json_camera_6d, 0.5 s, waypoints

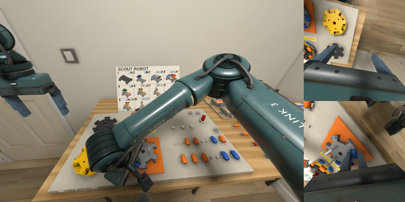R -60 223 360, 15 62 77, -41 75 -52, 18. L -347 35 329, 0 85 53, -100 4 -6, 110. Base. Head -4 32. Camera 426, 0 -85 -53
{"right": {"position": [-0.060, 0.223, 0.360], "rotation": [0.901, 0.238, -0.362, -0.407, 0.751, -0.519], "gripper": 0.018}, "left": {"position": [-0.347, 0.035, 0.329], "rotation": [0.071, 0.531, -0.844, -0.998, 0.038, -0.059], "gripper": 0.110}, "base": [0.000, 0.000, 0.000], "head": [-0.069, 0.561]}

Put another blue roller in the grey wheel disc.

{"right": {"position": [-0.060, 0.223, 0.360], "rotation": [0.897, 0.246, -0.368, -0.417, 0.748, -0.516], "gripper": 0.033}, "left": {"position": [-0.347, 0.035, 0.329], "rotation": [0.070, 0.531, -0.845, -0.998, 0.038, -0.059], "gripper": 0.110}, "base": [-0.001, 0.000, 0.000], "head": [-0.067, 0.564]}
